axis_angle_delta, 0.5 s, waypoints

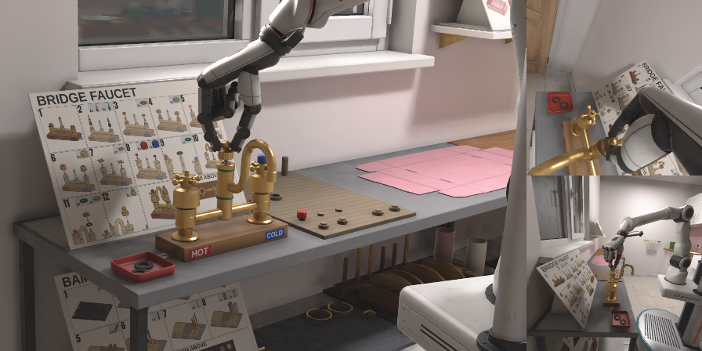R 536 352 198, 0 1 -100, 46 89 0, 4, tips 18 48 176, 23 83 178, 9 64 91, -14 61 81, -31 59 74. Base. Camera -927 921 559, 88 -39 -26, -39 -92 4

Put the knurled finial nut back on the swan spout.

position: -0.1 0.0 -0.2; rotation: 0.91 -0.40 -0.07 0.1; gripper: 0.0; thumb: 0.1 0.7 -0.2; index: 0.1 -0.6 -0.2; middle: 0.0 0.0 0.0; ring: 0.0 0.0 0.0; little: 0.0 0.0 0.0
base: 0.0 0.0 0.0
